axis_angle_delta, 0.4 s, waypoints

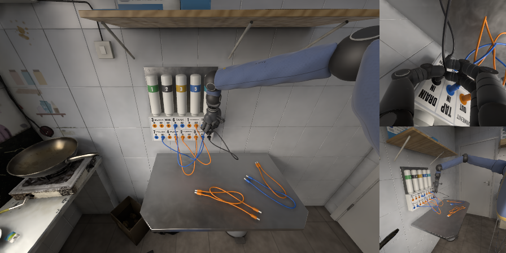R 921 -36 292, 34 -5 -94, -62 74 -26, 0, tips 0 -7 156, 15 14 160, -15 15 161. Base. Head 7 31. Camera 141 6 773, 85 11 -51, 13 -99 0

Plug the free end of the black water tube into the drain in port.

position: 0.8 0.5 -0.1; rotation: 0.13 0.07 -0.99 1.4; thumb: 0.0 0.4 -0.2; index: 0.0 -0.8 -0.3; middle: 0.0 -1.4 -0.5
base: 0.0 0.0 0.0
head: -0.1 0.1
